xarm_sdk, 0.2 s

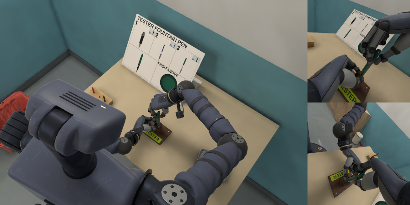R 494 4 141, 0 -1 -100, -37 93 -1, 7, tips 15 36 125, 24 57 125, 6 59 125, -10 43 56, -22 42 51. L 489 11 63, 58 -65 -50, -74 -67 0, 0, tips 15 -36 124, 16 -56 126, 6 -45 63, -10 -43 56, -22 -42 51. Base. Camera -85 -262 1274, 47 24 -85, 45 -89 0
right.set_servo_cartesian([494.2, 4.4, 140.5, -179.3, -0.1, -158.1])
right.set_gripper_position(66)
right.move_thumb(15.2, 35.6, 124.7)
right.move_index(23.8, 56.9, 125.0)
right.move_middle(5.6, 59.2, 124.8)
right.move_ring(-10.4, 43.3, 55.7)
right.move_little(-22.0, 42.0, 50.8)
left.set_servo_cartesian([489.5, 11.1, 63.1, -179.9, -60.2, -48.2])
left.set_gripper_position(0)
left.move_thumb(14.6, -35.9, 124.1)
left.move_index(16.1, -55.9, 126.1)
left.move_middle(6.4, -44.8, 62.5)
left.move_ring(-9.6, -42.5, 55.8)
left.move_little(-21.9, -41.9, 50.5)
base.move(0.0, 0.0, 0.0)

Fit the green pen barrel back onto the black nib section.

right.set_servo_cartesian([493.0, 4.9, 141.4, -179.9, 0.2, -179.1])
right.set_gripper_position(0)
right.move_thumb(15.1, 38.3, 123.5)
right.move_index(24.1, 56.5, 125.2)
right.move_middle(5.6, 57.5, 124.1)
right.move_ring(-10.7, 43.6, 55.4)
right.move_little(-21.3, 41.2, 51.3)
left.set_servo_cartesian([489.1, 11.1, 63.2, -179.9, -60.2, -48.2])
left.move_thumb(19.0, -60.6, 114.0)
left.move_index(21.1, -30.2, 114.2)
left.move_middle(6.4, -44.8, 62.4)
left.move_ring(-9.7, -42.7, 55.8)
left.move_little(-21.5, -41.9, 50.4)
